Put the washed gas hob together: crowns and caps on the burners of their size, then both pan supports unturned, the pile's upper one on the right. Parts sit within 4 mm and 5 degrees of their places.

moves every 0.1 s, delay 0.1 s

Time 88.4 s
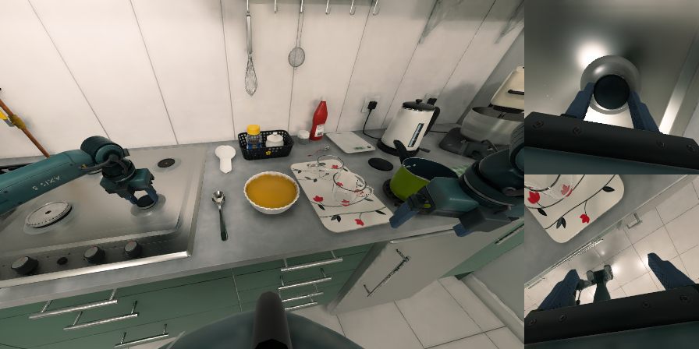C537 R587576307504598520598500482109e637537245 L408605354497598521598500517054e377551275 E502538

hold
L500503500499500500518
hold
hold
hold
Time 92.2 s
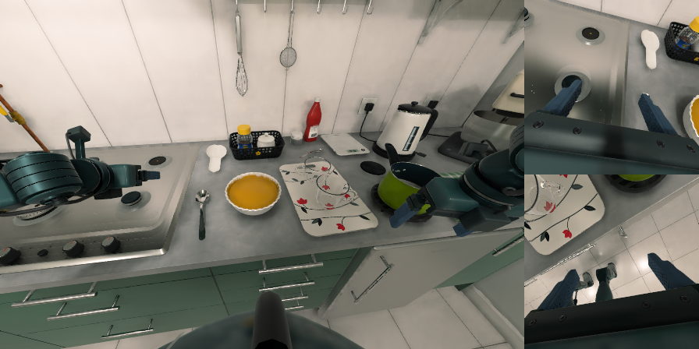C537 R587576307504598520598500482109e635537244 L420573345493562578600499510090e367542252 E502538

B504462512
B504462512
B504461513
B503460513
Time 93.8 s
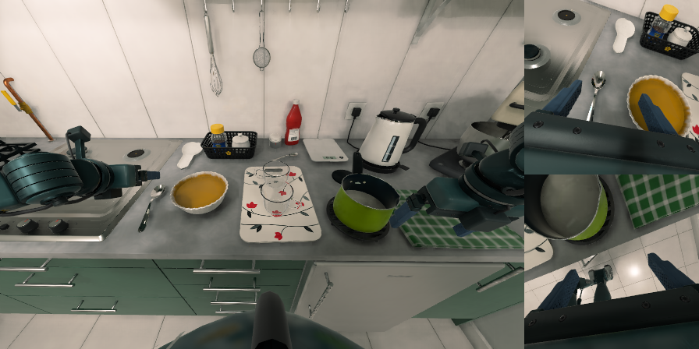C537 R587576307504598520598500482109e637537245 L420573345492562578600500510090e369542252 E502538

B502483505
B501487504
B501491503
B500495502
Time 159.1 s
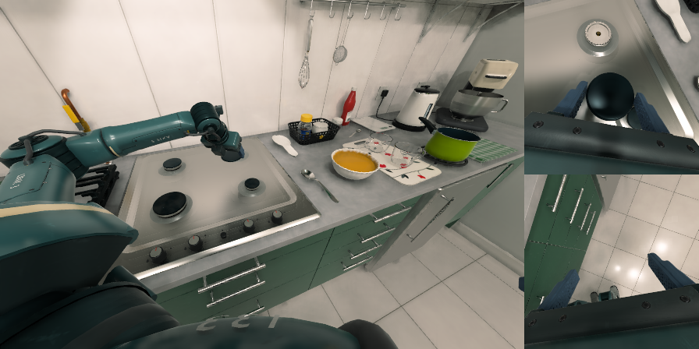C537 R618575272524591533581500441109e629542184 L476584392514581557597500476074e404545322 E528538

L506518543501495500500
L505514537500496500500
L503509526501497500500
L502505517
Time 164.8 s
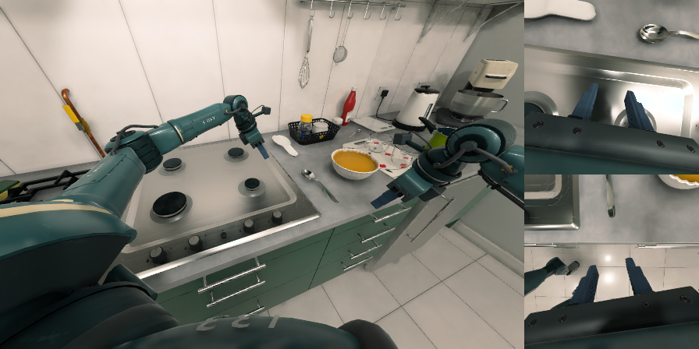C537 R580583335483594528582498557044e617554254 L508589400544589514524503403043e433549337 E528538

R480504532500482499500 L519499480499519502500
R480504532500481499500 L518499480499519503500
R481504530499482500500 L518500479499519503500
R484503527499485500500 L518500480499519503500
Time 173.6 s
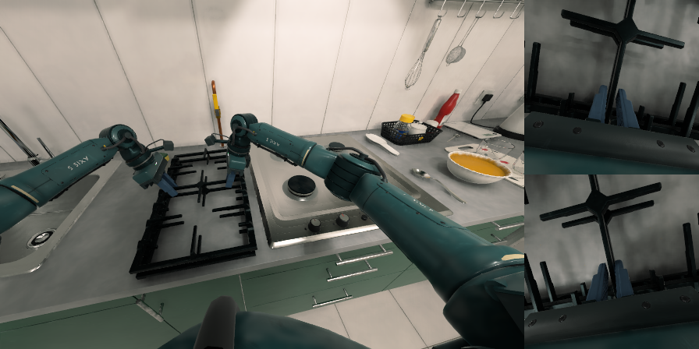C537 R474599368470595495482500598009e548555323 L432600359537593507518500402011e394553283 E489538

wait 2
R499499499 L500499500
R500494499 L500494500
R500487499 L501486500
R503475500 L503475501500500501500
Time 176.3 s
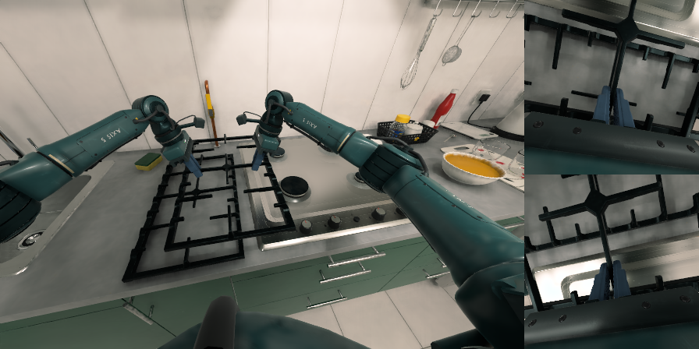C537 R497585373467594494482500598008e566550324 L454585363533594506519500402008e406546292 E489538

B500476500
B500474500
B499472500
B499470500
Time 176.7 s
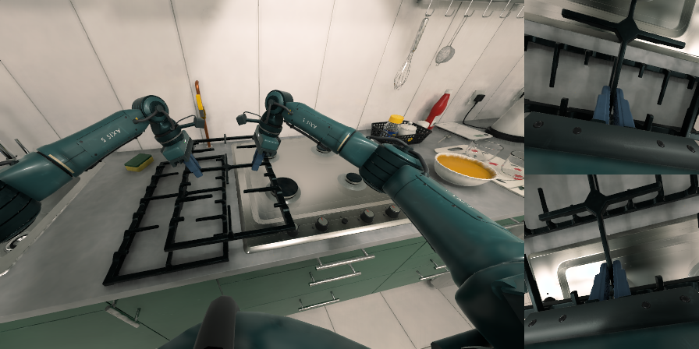C537 R497585373467594494482500598008e565550323 L454585363533594506519500402008e404546292 E489538

B500468500
B500467500
B500465501
B500464501
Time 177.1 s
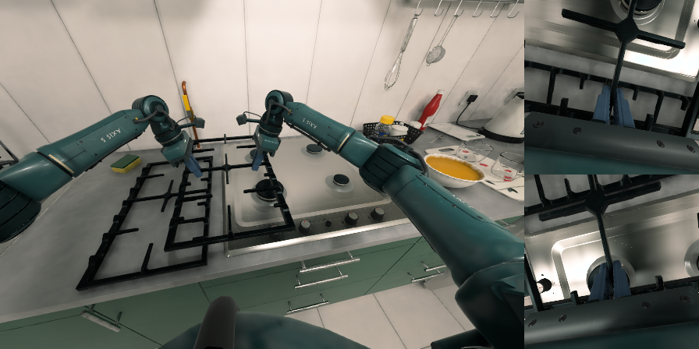C537 R497586372467594494482500598008e564550323 L454585363533594506519500402008e404545291 E489538

B500463500
B500462500
B500460500
B500460500
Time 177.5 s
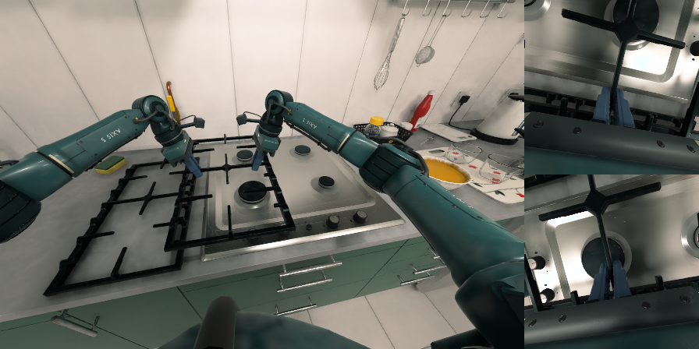C537 R497585373467594494482500598008e566550323 L454585363533594506519500402008e406546292 E489538

B499459500
B499459500
B500458500
B500458500
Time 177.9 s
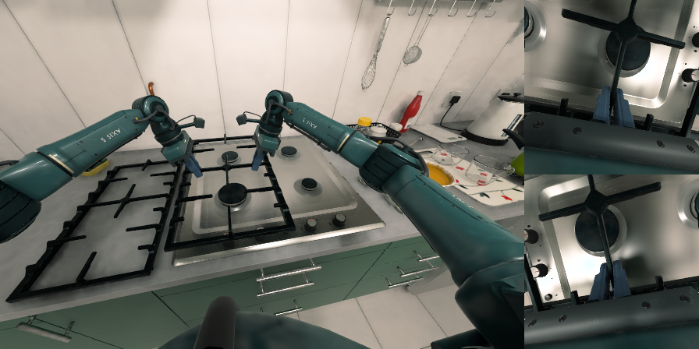C537 R497585373467594494482500598008e564550323 L454585363533594506519500402008e404546292 E489538

B500459501
B500459501
B500459500
B500460500
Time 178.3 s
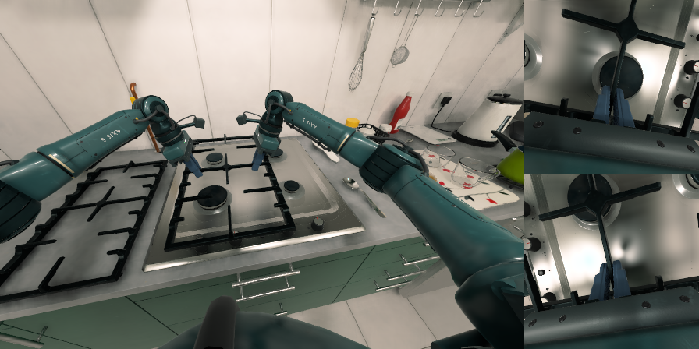C537 R497585373467594494482500598008e564550323 L454585364533594506519500402008e404546292 E489538

B500461500
B500462501
B499463500
B499464500
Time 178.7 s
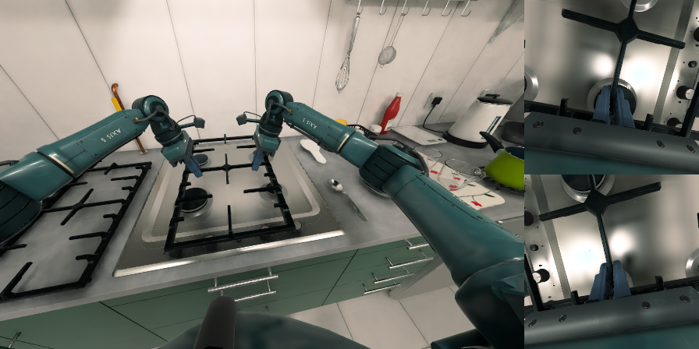C537 R497586373467594494482500598008e566550323 L454585363533594506519500402008e406546292 E489538

B500465500
B500467500
B500469500
B500471500
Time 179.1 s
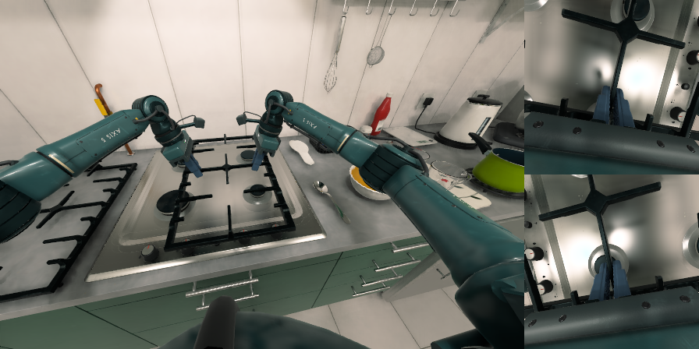C537 R497586372467594494482500598008e564550323 L454585363533594506519500402008e404545291 E489538

B500473500
B500475500
B500477501
B500479501
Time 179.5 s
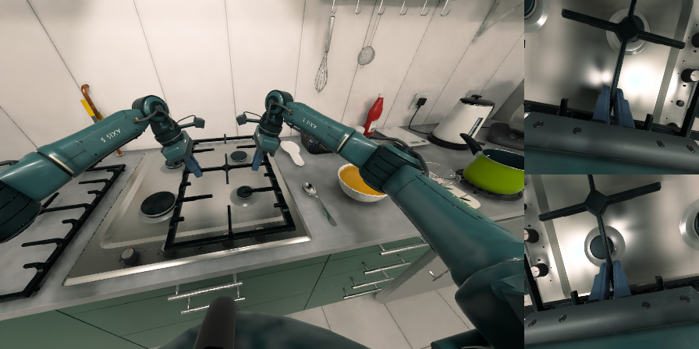C537 R497585373467594494482500598008e565550323 L454585363533594506519500402008e404546292 E489538

B500482500
B500485500
B500487500
B499489500
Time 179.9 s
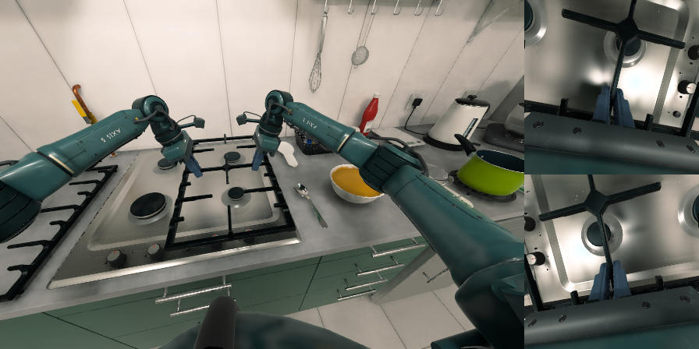C537 R497585373467594494482500598008e565550323 L454585363533594506519500402008e405546292 E489538

B499492500
B500495500
B500497500
hold
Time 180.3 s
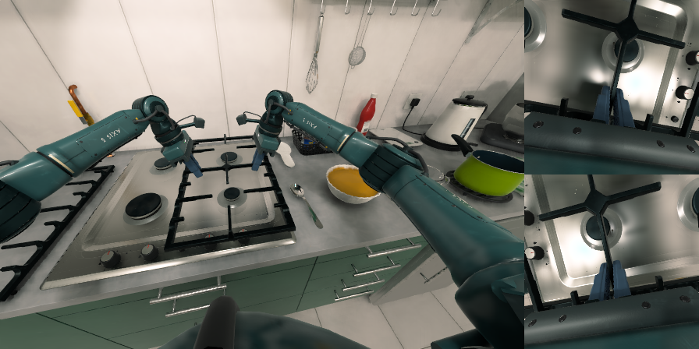C537 R497585373467594494482500598008e566550323 L454585363533594506519500402008e406545292 E489538

hold
hold
hold
hold
hold
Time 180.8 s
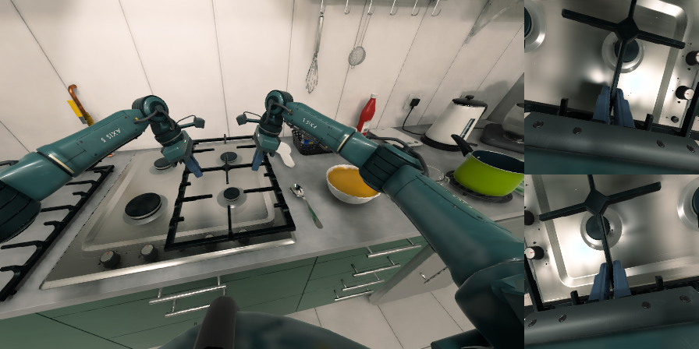C537 R497585372467594494482500598008e566550323 L454585363533594506519500402008e406546292 E489538

R500494503501500500500 L499495502501500500500
R499493508503500501500 L498493508503500501500
R497490518506500501500 L496491517505500501500
R496489526508500501500 L495490525508500501500
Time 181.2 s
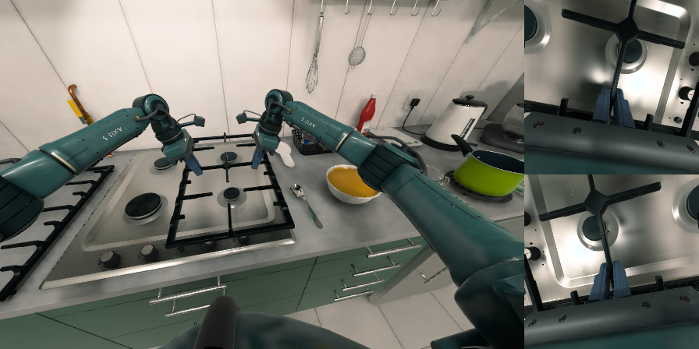C537 R496585377466594497482496598008e564549324 L453584368532594510519503402008e408544293 E489538

R495489532510500502500 L494490531510500502500
R494490534511500502500 L493491533511500502500
R495491532510500502500 L494492531510500502500
R496492526509500502500 L495494525509500502500
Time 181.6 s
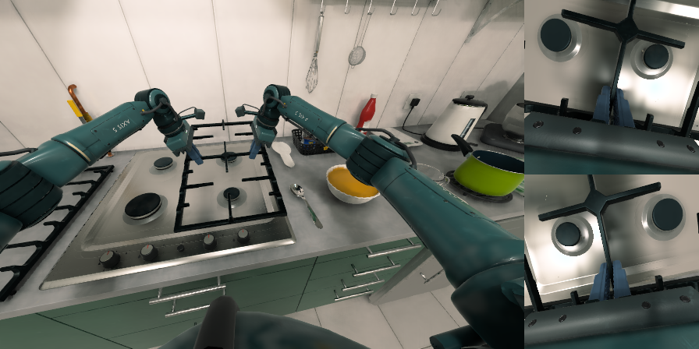C537 R493583389464593508481484597008e558546324 L451582380530593521519516403008e413542296 E489538

R497493518507501501500 L497495517507500502500
R499493511505501501500 L498495510505500501500
hold
hold
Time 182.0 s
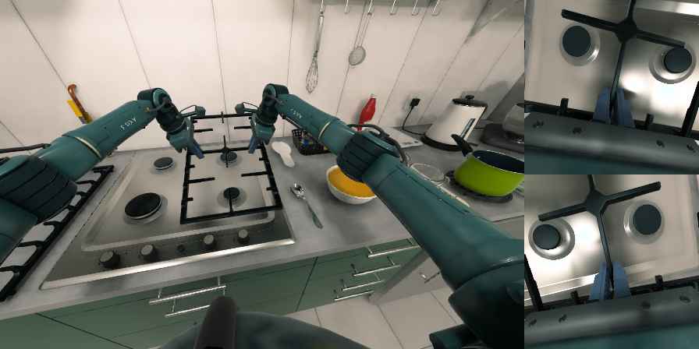C537 R492582396463592515482477595008e553544324 L450582387529591529519524405008e418541298 E489538

L500496498
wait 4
L500495497
hold
L500495497
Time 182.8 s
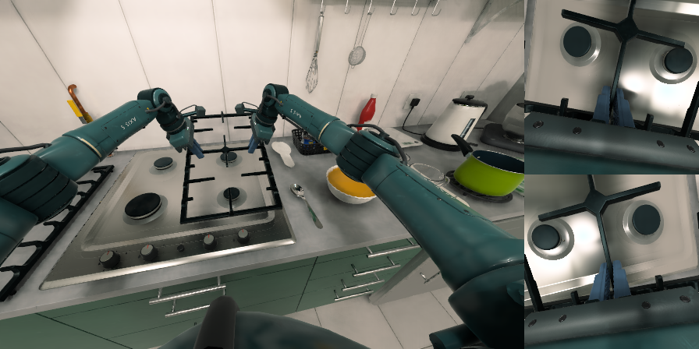C537 R492582396463591515482476595008e552544324 L450582387529591529519524405008e418541298 E489538

hold
hold
R501501501 L500502499
R501508502 L501509500
R502516503 L501518502500501500500
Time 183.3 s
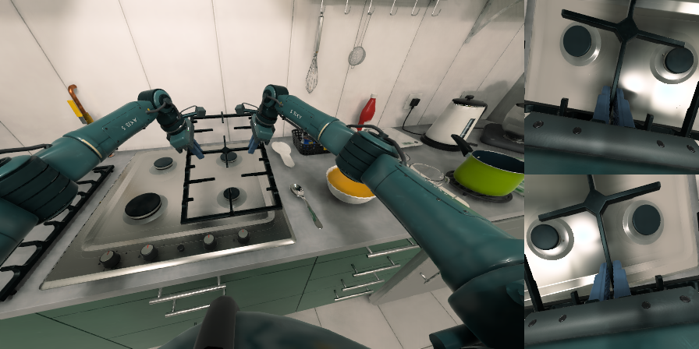C537 R492585397462591515481476595008e552545324 L450584387528591529520524405008e418542298 E489538

R503519504 L502521503
R502518503 L502519502
R501513502 L500515500
R500511501 L500512499
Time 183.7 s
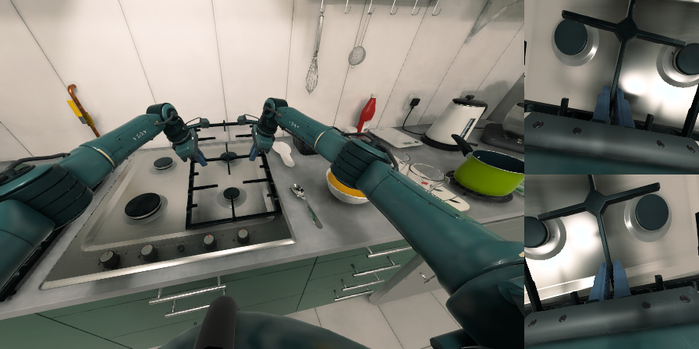C537 R493593398462591515482477595008e550548324 L450593389529591529519524405008e421545299 E489538

R500510501 L500512499
R501510501 L500512500
R500511501 L500512500
R500511502 L500511500
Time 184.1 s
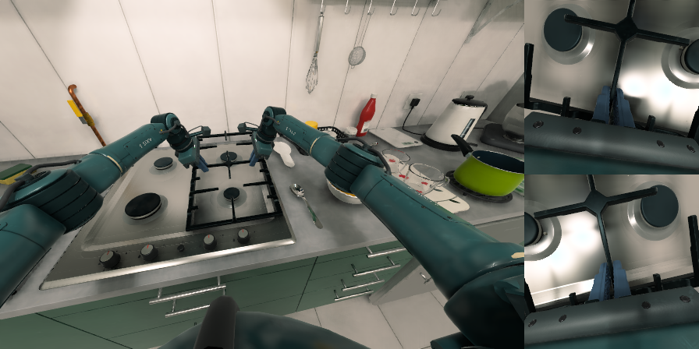C537 R493600399463592515481477596008e547550323 L450600390529591528520523405008e423548299 E489538

R500510502 L500509500
R500507501 L500507500
R501504501 L500504499502502500500
L500500499
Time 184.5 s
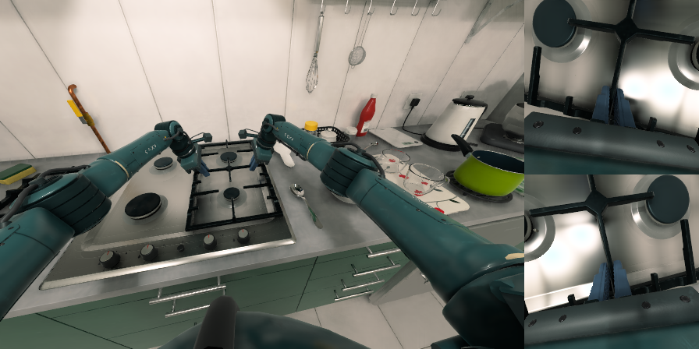C537 R493605399463592515481477596009e545552323 L450605390529592528520523405009e425551300 E489538

hold
hold
R500502501501501500535 L500501499501501500535
hold
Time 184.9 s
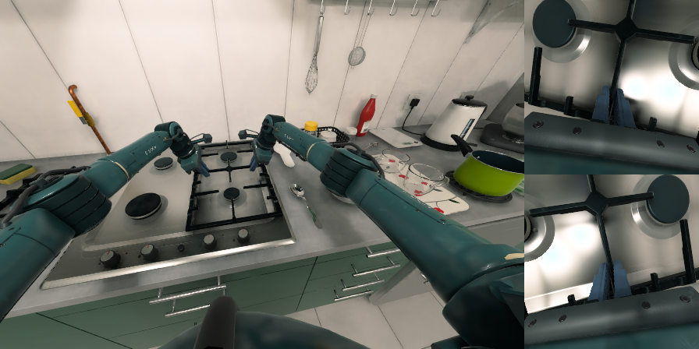C537 R493605399463592515481477595009e545552323 L450605390529591529519524405010e425551300 E489538

hold
hold
L500501500
hold
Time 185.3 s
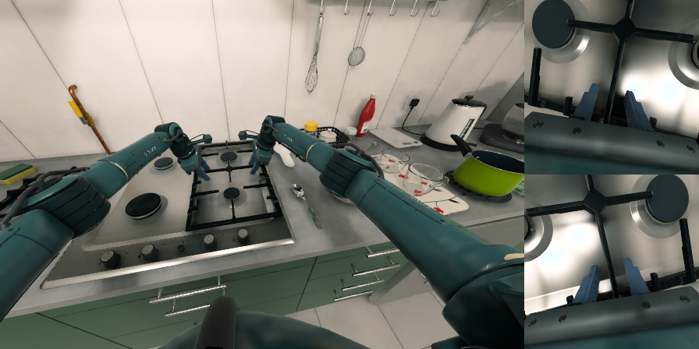C537 R493606400463591516482476595044e545552323 L450605390529591529519525405044e425552300 E489538

L500499500
R500494499 L500494499
R500486497 L500486498
R500475495 L500476495
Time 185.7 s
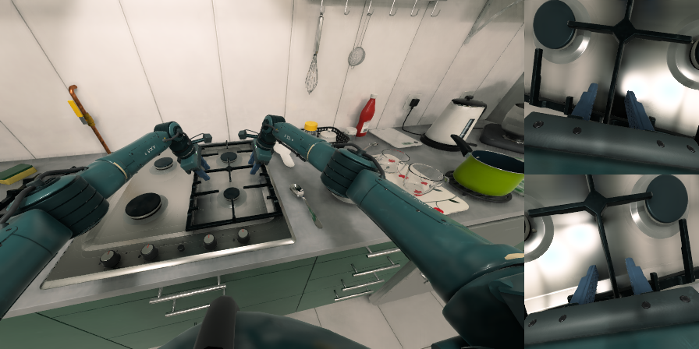C537 R493603399463591516482476595044e547552323 L450603390529591529519525405044e423551299 E489538

R498471491 L499471491499500500500
R490474480497500499500 L490475481496500499500
R481482467493500498500 L480484470493501498500
R473490457490500497500 L472492460491501497500
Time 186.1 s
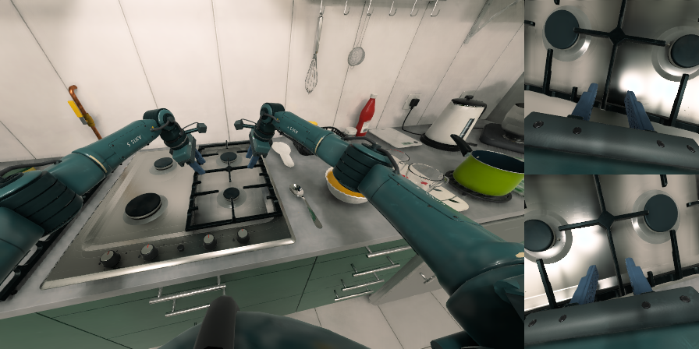C537 R490594394464592514482479596044e552550324 L448593384530592526519521404044e416548298 E489538

R469493453489500497500 L469496455489501496500
R470495454489500497500 L469498455489500496500
R473496459490500498500 L472498460490500497500
R480497469493500498500 L479499470492501498500
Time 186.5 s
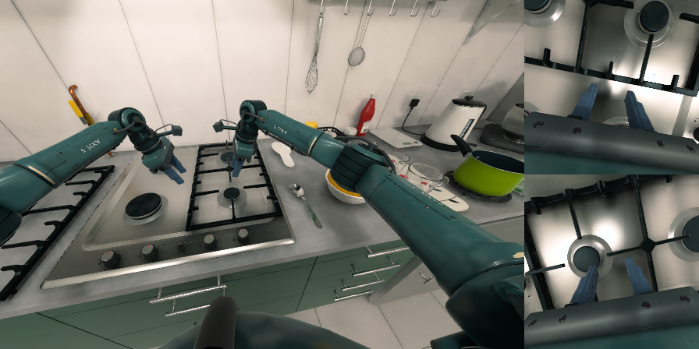C537 R478591375468595500482494598044e550550324 L435591366534593513519507402044e400548288 E489538

R488498481495500499500 L488500481495501498500
R495499491 L495500491
L498500497
L500500500499500500500
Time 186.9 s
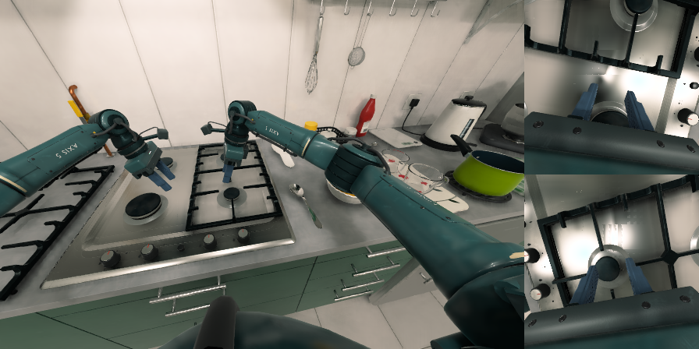C537 R473590368469595495482500598044e547550324 L430591360536593507518501402044e393549283 E489538

L500500500
hold
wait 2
L500501501
L500501502
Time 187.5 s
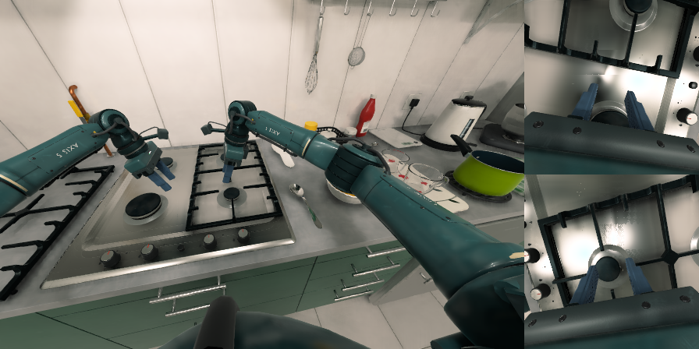C537 R473590368469595494482500598044e547550324 L430591360536593507518500402044e394549283 E489538

L500501501
hold
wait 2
B500502500
B500505500
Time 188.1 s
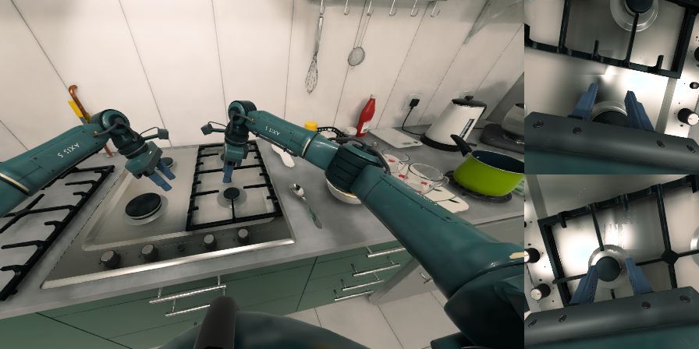C537 R473590368469595494482500598044e547550324 L430591360536593507518500402044e394549283 E489538

R499500500 B500508500
B500510500
B500513500
B500516500
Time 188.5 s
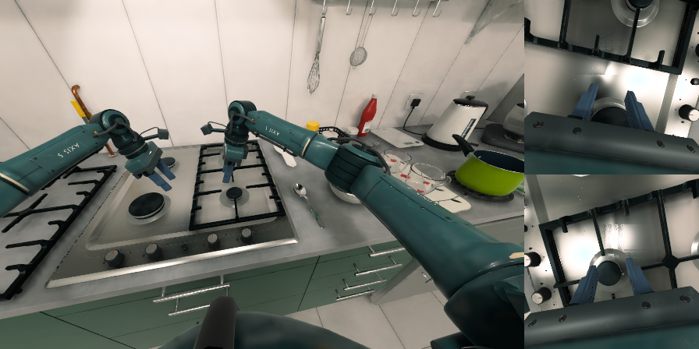C537 R473590368469595494482500598044e546550324 L430591360536593507518500402044e393549283 E489538

B500518500
B500520500
B500522500
B500525500
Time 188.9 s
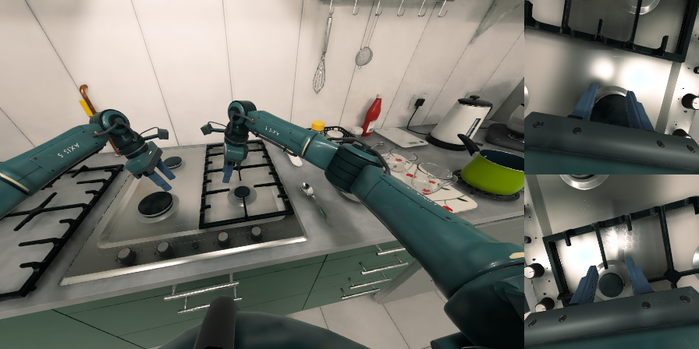C537 R473590368469595494482500598044e547550324 L430591360536593507518500402044e394549283 E489538

B500527500
B500529500
B501530500
B501532500
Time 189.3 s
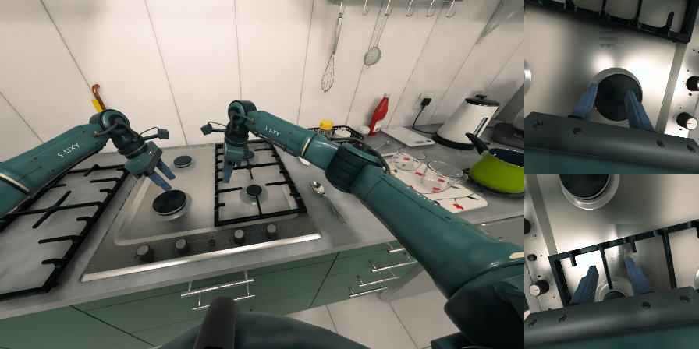C537 R473590368469595494482500598044e547550324 L430591360536593507518500402044e394549283 E489538

B500535500
B500536500
B500537500
B500538499
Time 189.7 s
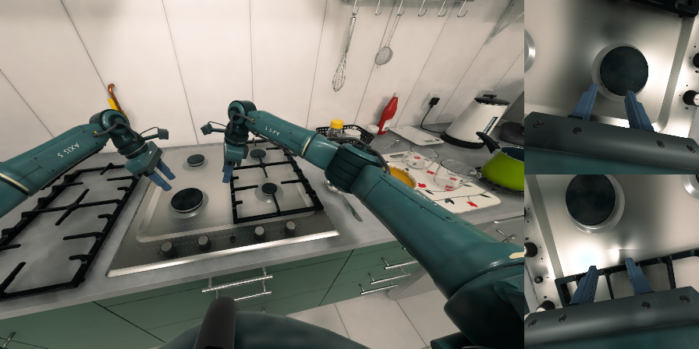C537 R473590368469595494482500598044e547550324 L430591360536593507518500402044e394549284 E489538

B500540499
B500540500
B500540500
B500541500
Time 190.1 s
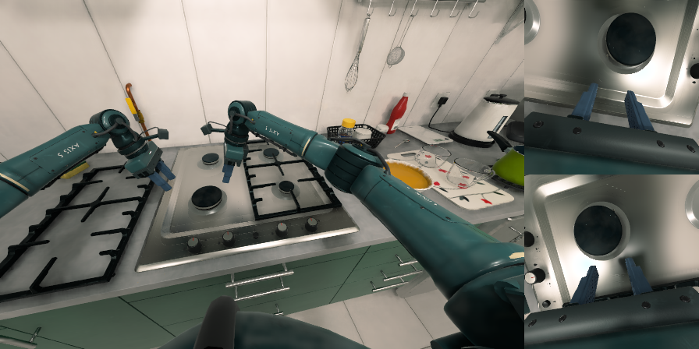C537 R473590368469595494482500598044e547550324 L430591360536593507518500402044e394549283 E489538

B501542500
B501541500
B500541500
B500541500
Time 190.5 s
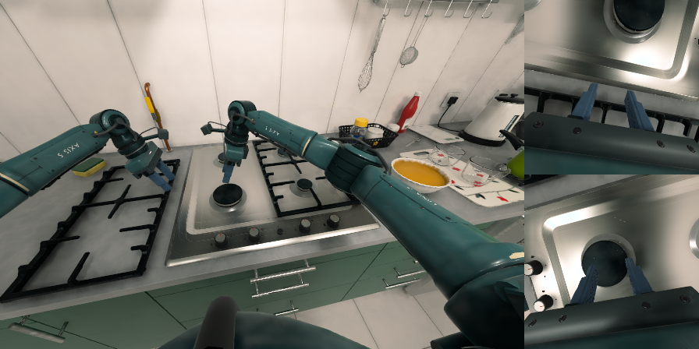C537 R473590368469595494482500598044e545550323 L430592360536593507518500402044e392549283 E489538

B500541500
B500541500
B500539500
B500538500
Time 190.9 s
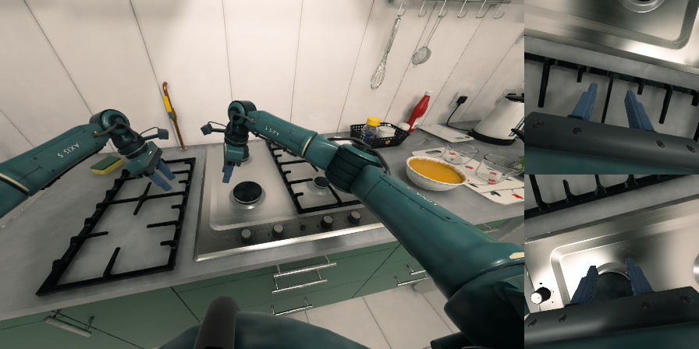C537 R473590368469595494482500598044e548550324 L430592360536593507518500402044e394549283 E489538

B500537500
B500537500
B500535500
B501533500
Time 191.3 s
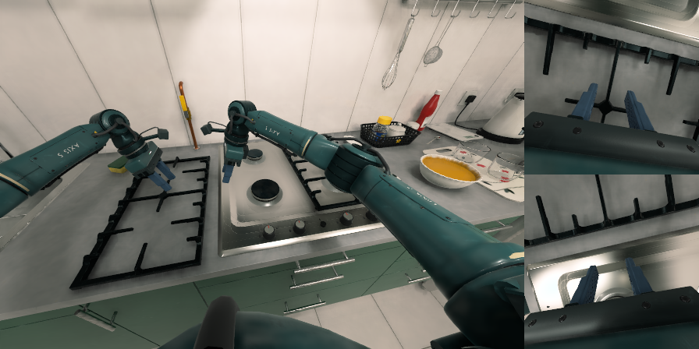C537 R473590368469595494482500598044e547550324 L430591360536593507518500402044e394549283 E489538

B501531500
B500530499
B500528499
B500526500
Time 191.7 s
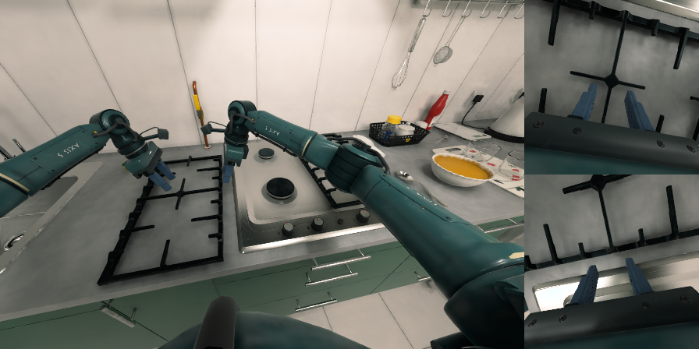C537 R473590368469595494482500598044e547550324 L430592360536593507518500402044e394549283 E489538

B500523500
B500521500
B500519500
B500517500
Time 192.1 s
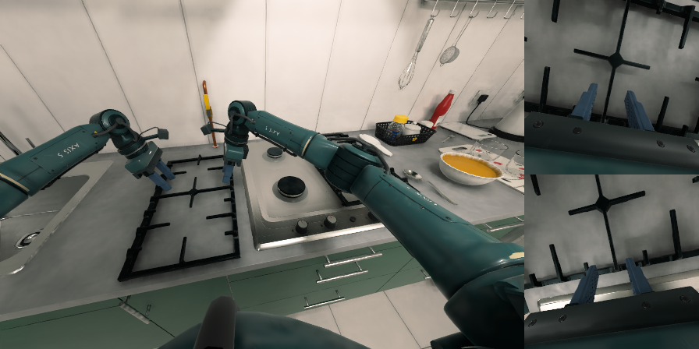C537 R473590368469595494482500598044e547550324 L430591360536593507518500402044e394549283 E489538

B500514500
B500511500
B500508500
B500506500
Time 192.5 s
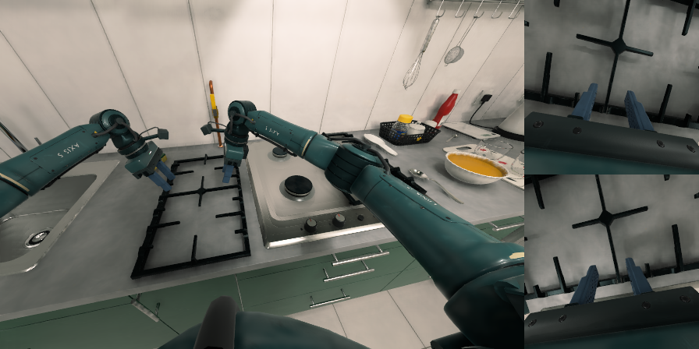C537 R473590368469595494482500598044e547550324 L430591360536593507518500402044e394549283 E489538

hold
hold
hold
R501504501 L501504500
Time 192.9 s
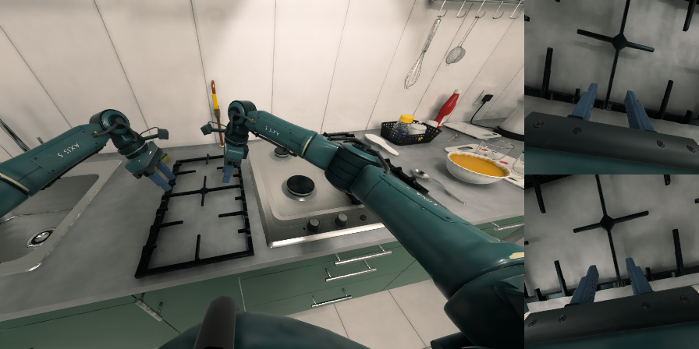C537 R473590368469595494482500598044e547550324 L430591360536593507518500402044e394549283 E489538

R502510501 L502510501
R503518502 L504517501
R504523503 L505521502
R503522502 L504522501
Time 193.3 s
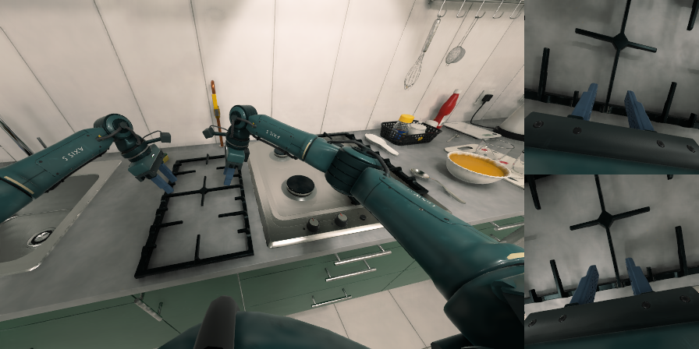C537 R474595368469595494482500598044e548553323 L432596360536593507518500402044e395552284 E489538

R502520501 L502520501500499500500
R501517501 L501518500
R500518501 L500516500
R500514500 L500514500
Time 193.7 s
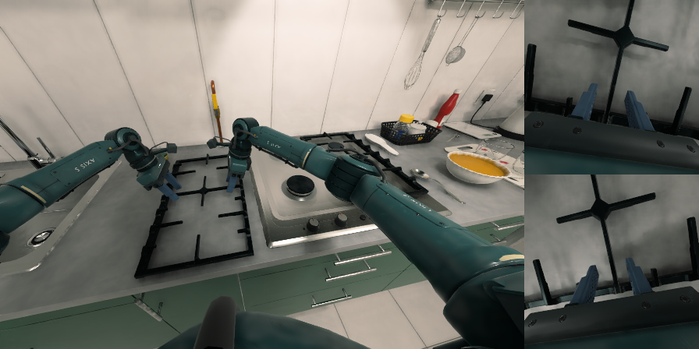C537 R474603369469595494482500598044e548556323 L432604361536593507519500402044e395554284 E489538

R500511499 L500511500
R500506500 L500506500
hold
hold
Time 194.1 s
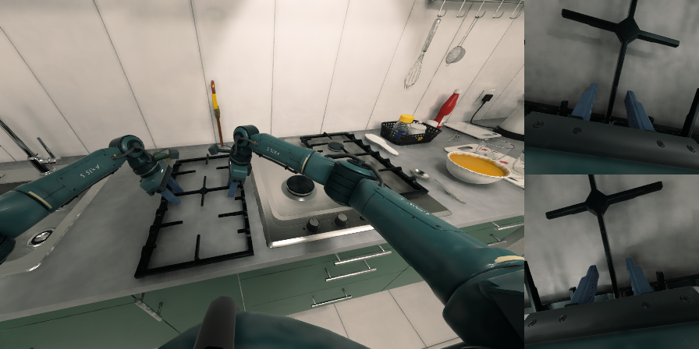C537 R474608369469595494482500598044e548558322 L432608361536593507519500402044e396556283 E489538

hold
hold
R500500500500500500460 L500500500500500500460
R500500500500500500460 L500500500500500500460
R500500500500500500460 L500500500500500500460
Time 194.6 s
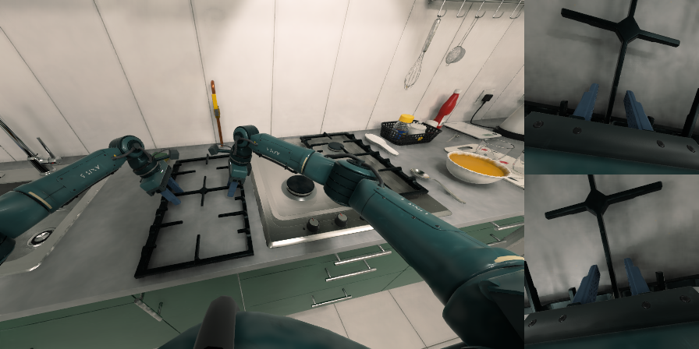C537 R474608369469595494482500598035e548558322 L432608361536593507519500402037e396556283 E489538

L500500500500500500467
hold
hold
hold
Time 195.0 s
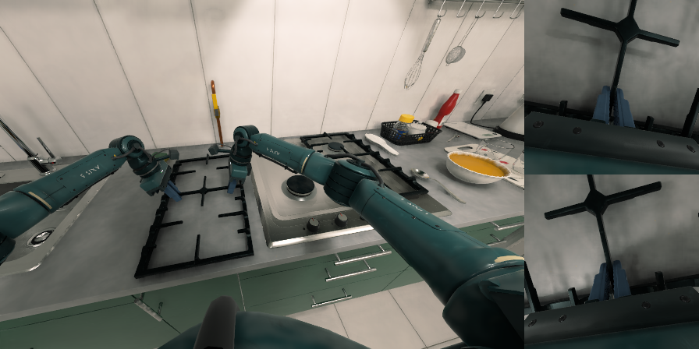C537 R474608369469595495482500598008e548558322 L432608360536593507519500402008e396556283 E489538

hold
R500499499
R500495499 L500495501
R500489499 L500489501
R501478499 L501478501
R503467500 L503466501
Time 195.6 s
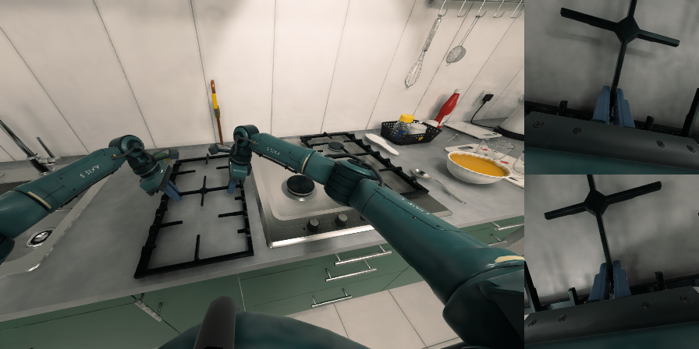C537 R475606368469595494483500598008e548556322 L433607360536593506519499402008e396555283 E489538

R508461500500499502500 L508458501
R516458502500499503500 L515453502501499502500
R526461505500499503500 L525456505501499502500
R535467507500499503500 L534462507501499502500
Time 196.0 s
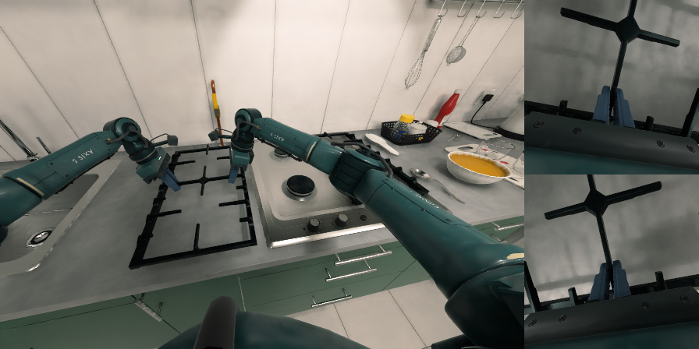C537 R479592370468595494482500598008e554550324 L437592361535594506519499402008e398548286 E489538

R539481507 L538477507
R537491506 L536488507
R527496504 L526495505
R517496502 L516494503
